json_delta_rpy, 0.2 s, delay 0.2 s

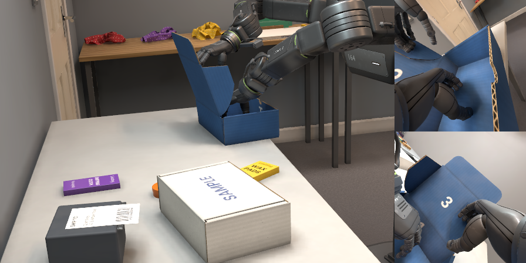R 537 -141 943, 41 12 -91, 87 25 42, 53, tips 12 7 104, 18 72 105, 3 73 106, -10 73 102, -23 72 91. L 492 -68 818, 6 -9 -99, -57 81 -11, 48, tips 13 -9 104, 17 -70 105, 3 -70 105, -11 -70 102, -23 -72 91. Base. Camera 1042 1357 1270, -28 -91 -29, -95 32 -7

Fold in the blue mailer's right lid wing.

{"right": {"position": {"x": -19.7, "y": -10.1, "z": 1.9}, "rotation": {"roll": -0.5, "pitch": 2.9, "yaw": 7.3}, "grip": 0.68}, "left": {"grip": 0.67}}
